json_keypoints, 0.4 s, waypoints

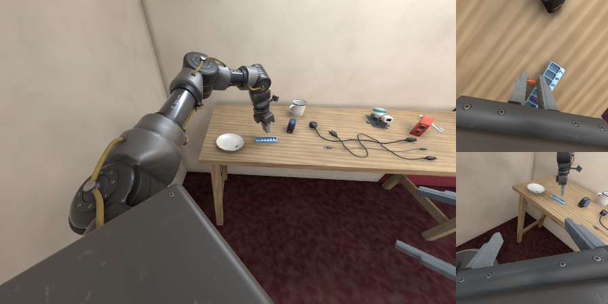R 448 -68 215, 6 92 -38, 93 9 36, 110. L 694 438 48, 33 -11 -94, -34 -94 -1, 18. Camera 105 63 493, 49 56 -67, 76 -66 0
{"right": {"points": [440.6, -178.5, 260.4, 387.5, -73.4, 191.3, 508.1, -61.9, 238.6]}, "left": {"points": [653.8, 451.7, 160.6, 687.3, 420.1, 48.2, 700.3, 456.1, 48.4]}}

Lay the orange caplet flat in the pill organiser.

{"right": {"points": [440.3, -178.6, 260.6, 387.3, -73.5, 191.6, 507.8, -62.0, 238.9]}, "left": {"points": [673.4, 417.8, 152.8, 696.6, 379.6, 40.1, 716.8, 407.5, 40.1]}}
